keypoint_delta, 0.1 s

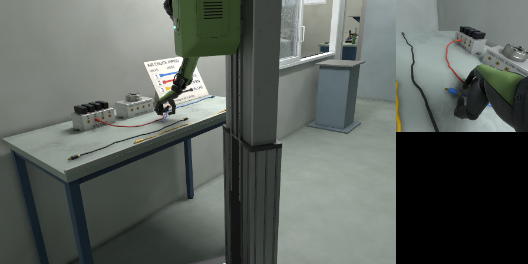R -186 457 1611, 1 93 -38, -99 5 11, 14, tips 17 27 106, 18 67 107, 6 44 74, -10 40 66. Base. Camera 1343, -1 32 95, 100 4 0

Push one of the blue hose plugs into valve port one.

R497501501497501500506501499t500500500m500500499r500500499 B484500516
